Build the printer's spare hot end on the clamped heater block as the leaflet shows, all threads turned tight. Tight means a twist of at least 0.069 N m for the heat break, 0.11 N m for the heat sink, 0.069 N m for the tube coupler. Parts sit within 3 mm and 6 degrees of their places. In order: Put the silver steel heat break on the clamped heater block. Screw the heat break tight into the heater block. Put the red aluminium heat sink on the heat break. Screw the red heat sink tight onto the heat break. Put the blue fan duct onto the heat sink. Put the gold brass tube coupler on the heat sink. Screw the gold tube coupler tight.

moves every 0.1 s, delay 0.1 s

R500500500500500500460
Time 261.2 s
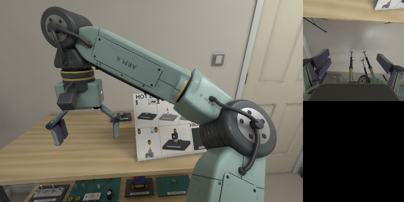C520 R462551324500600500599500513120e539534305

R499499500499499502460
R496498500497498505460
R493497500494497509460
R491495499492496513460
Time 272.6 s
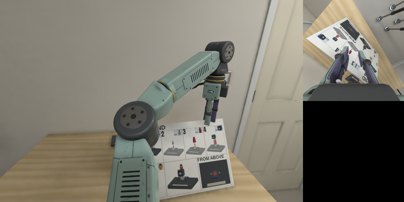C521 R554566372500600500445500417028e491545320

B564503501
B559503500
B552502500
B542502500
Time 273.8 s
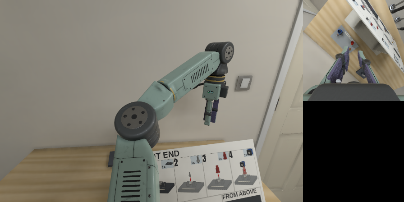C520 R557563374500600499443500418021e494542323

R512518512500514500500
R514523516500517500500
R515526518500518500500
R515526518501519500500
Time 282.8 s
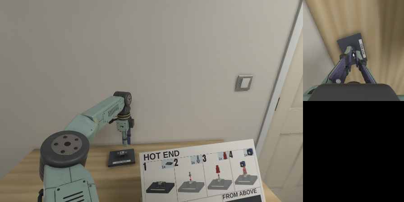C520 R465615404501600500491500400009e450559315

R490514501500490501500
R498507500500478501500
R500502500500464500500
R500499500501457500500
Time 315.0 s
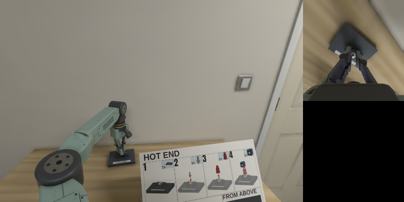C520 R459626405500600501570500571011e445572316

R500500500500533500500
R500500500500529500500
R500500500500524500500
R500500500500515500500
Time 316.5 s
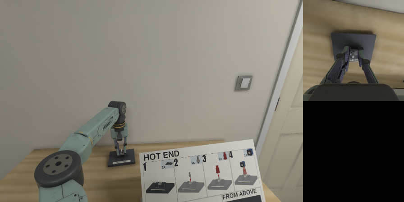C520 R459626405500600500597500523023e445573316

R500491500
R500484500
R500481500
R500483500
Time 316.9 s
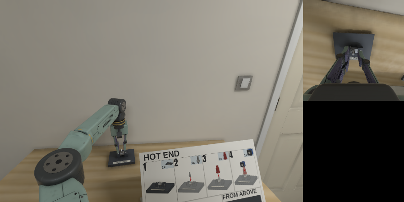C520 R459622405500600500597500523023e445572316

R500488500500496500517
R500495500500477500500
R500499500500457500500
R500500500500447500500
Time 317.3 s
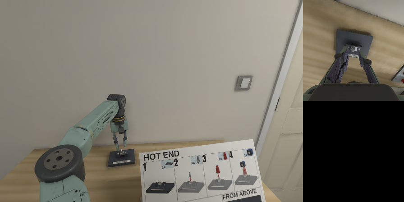C520 R459618405500600500589499545033e446569316

R500500500500446500500
R500500500500445500500
R500500500500445500500
R500500500500445500500
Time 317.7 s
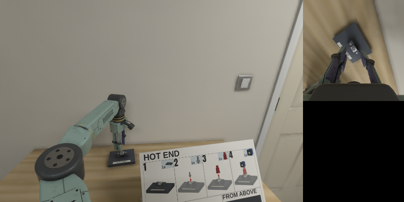C520 R459618405500600500530500595040e447568316

R500500500500444500500
R500500500500445500500
R500500500500445500500
R500500500500444500500
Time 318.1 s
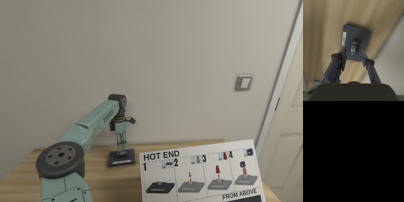C520 R459618405499600500450500587040e447566316

R500500500500444500500
R500500500500445500500
R501500500500449500500
R506500498500466500500
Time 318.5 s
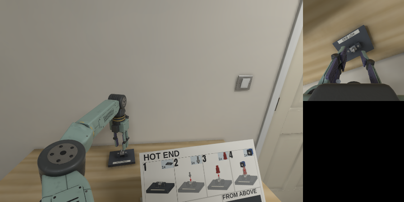C520 R459618405500600499402500522040e448565316

R513499496500484500500
R526499493500489500500
R539499490500487500500
R548500487500485500500
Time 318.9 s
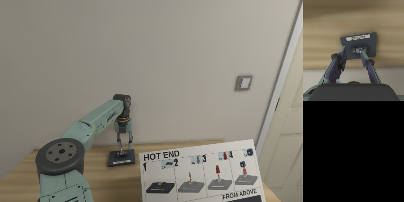C520 R468617403500600499400500493040e448563315

R551500485500483500500e506488500
R553499485500482499500
R553499485500482499500
R553499486500482499500
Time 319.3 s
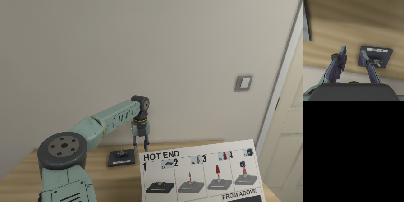C520 R490617397500600500405500468040e450559315

R553500486499482499500
R552500486499482500500e517503511
R554499485500481500500e518505512
R552499486500481499500
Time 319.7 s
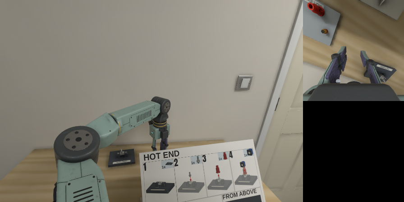C520 R513617391500600499417499444040e457557319

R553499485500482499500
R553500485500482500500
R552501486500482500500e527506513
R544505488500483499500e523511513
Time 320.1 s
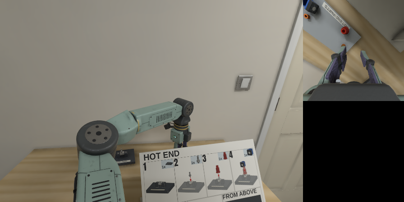C520 R536617385500600500436500423040e467555323

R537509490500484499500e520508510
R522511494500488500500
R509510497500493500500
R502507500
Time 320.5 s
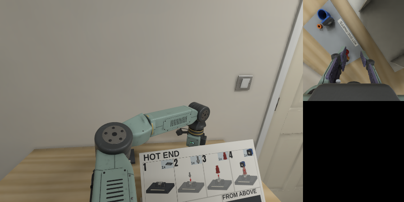C520 R549621381500600500453500412040e476559328

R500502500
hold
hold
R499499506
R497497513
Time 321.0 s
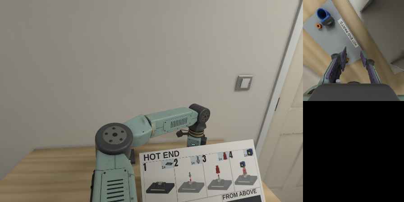C520 R549622381500600500454500411040e476560328

R496495522
R495494528
R495495525
R497497516
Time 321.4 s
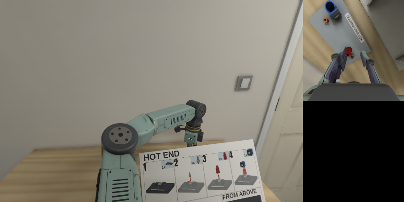C520 R547620390500600499454500411040e480561329

R498498508
hold
hold
hold
Re502494499
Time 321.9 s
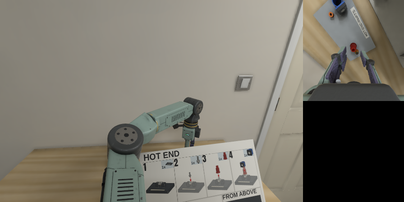C520 R546619394500600500454500411040e483561330

Re505484496
R501500500e508476493
Re510475492
Re511476491
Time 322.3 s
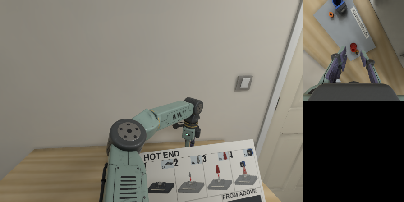C520 R547619394500600500454500411040e484555328

Re512477491
Re514478491
Re515480491
Re511486494
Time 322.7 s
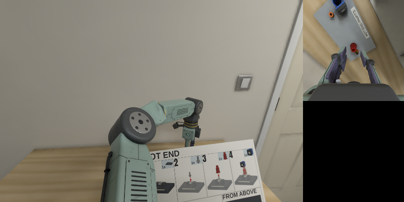C520 R547619394500600500454500411040e490546325

hold
R499500501
hold
R500500500
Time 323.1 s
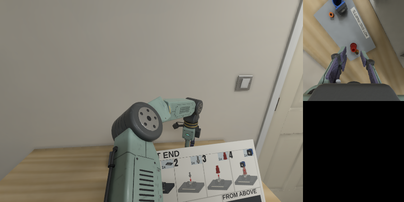C520 R546619394500600500454500411040e493542323

hold
R500503500
R500507500
R500516500e494512506
R500523500e490518508
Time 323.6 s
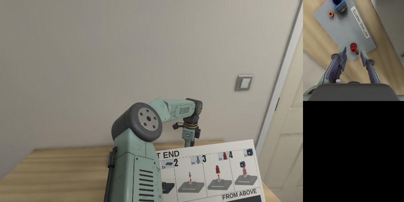C520 R546620394500600500454500411040e492543324

R500524499e490519508
R500520499e490518507
R500514500500499500500e493515506
R500510500500499500460e495510504
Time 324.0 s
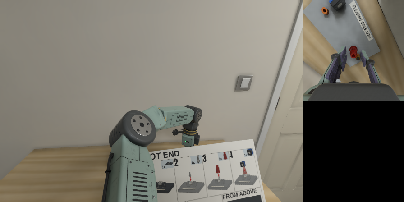C520 R547629394500600500454500411040e488551327

R500506500e496507502
Re497506502
hold
hold
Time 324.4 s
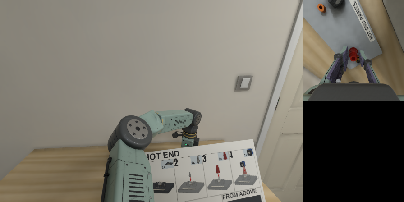C520 R546632394500600500455500411027e487554328

hold
R500494500
R500486500e496500499
R498473500e493502500
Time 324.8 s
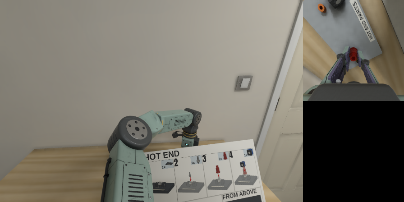C520 R546632394500600500455500411020e487554328

R493465501500498500500e490502499
R478466503499493500500e481504497
R462475505499488500500e473506496
R451485507500484500500e467506494
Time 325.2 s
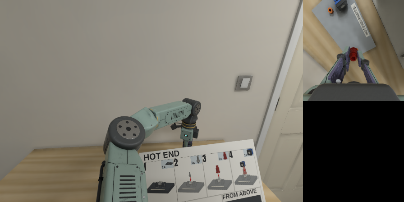C520 R543618394500600500458500409020e482555328

R447492507500483500500
R447496507499483500500
R447496507499483500500
R447496507500483500500
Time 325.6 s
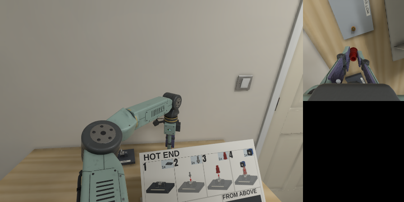C520 R521614397501600500481500402020e468556324

R446495507500483501500
R448495507500483501500
R448496507500483500500
R446496507500483500500
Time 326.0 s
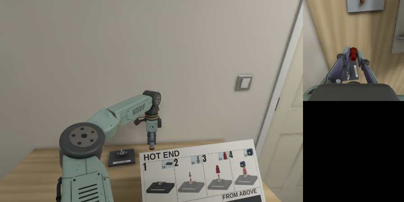C520 R498612400501600500507500400020e459555319

R447496507500483500500
R448496507500483501500
R448498507500483501500
R457503506500484500500
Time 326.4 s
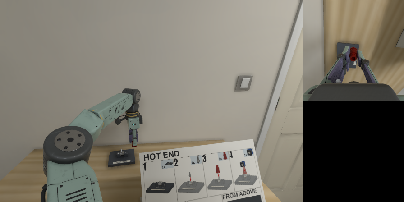C520 R475610403501600500532499405020e453555315

R465507505500485500500
R479510503500489501500
R491510501501494501500
R498507501
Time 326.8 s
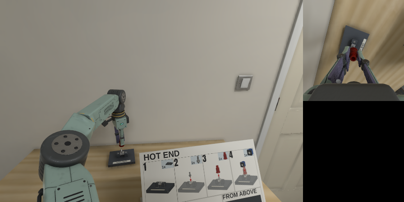C520 R460612405501600500551499414020e451558315

R500502500500499500500
hold
hold
R500503500
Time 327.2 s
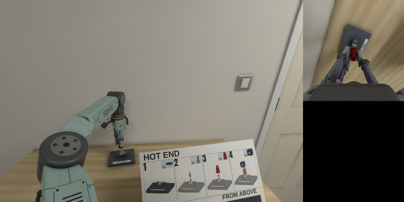C520 R459614405501600500554500416020e450558315

R500507500
R500509500
R500508500
R500507500
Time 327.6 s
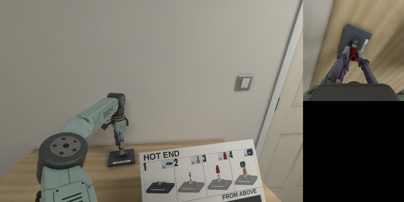C520 R459617405501600500554500416020e449559315

R500507500
R500506500
R500504500
R500502500
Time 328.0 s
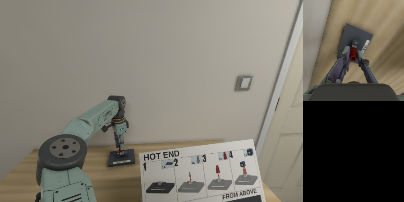C520 R459620405501600500554500416020e449561315

hold
hold
R500502500500522500500
R500502500500545500500
R499502500500555500500
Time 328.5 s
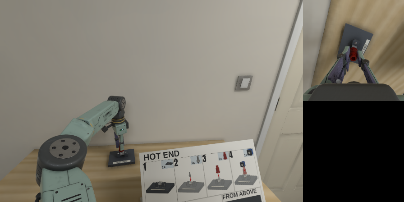C520 R459620405501600500543500410020e449561315

R499502500500554500500
R500502500500554500500
R500502500500555500500
R500502500500555500500
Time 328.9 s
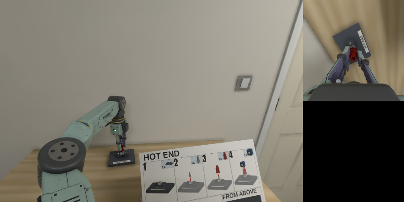C520 R459620405500600500465500406020e448563316

R500502500500555500500
R500502500500555500500
R500502500500554500500
R500502500500556500500
